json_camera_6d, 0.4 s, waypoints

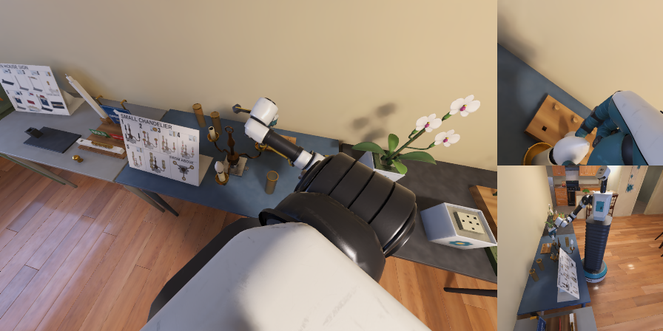R 65 -160 774, 0 54 84, 27 -81 52, 17, tips 16 24 125, 14 68 126, 7 45 69, -10 41 62, -22 40 56. Base. Head -44 57. Camera 1547, 0 -54 -84
{"arm": {"position": [0.065, -0.160, 0.774], "rotation": [-0.963, -0.226, 0.148, 0.270, -0.813, 0.517], "gripper": 0.017, "thumb": [0.016, 0.024, 0.125], "index": [0.014, 0.068, 0.126], "middle": [0.007, 0.045, 0.069], "ring": [-0.010, 0.041, 0.062], "little": [-0.022, 0.040, 0.056]}, "base": [0.000, 0.000, 0.000], "head": [-0.773, 1.000]}

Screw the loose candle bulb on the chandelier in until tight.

{"arm": {"position": [0.064, -0.160, 0.776], "rotation": [-0.963, -0.226, 0.149, 0.270, -0.812, 0.518], "gripper": 0.019, "thumb": [0.003, 0.025, 0.124], "index": [0.028, 0.068, 0.125], "middle": [0.007, 0.045, 0.069], "ring": [-0.010, 0.041, 0.062], "little": [-0.021, 0.040, 0.056]}, "base": [0.000, 0.000, 0.000], "head": [-0.774, 1.000]}
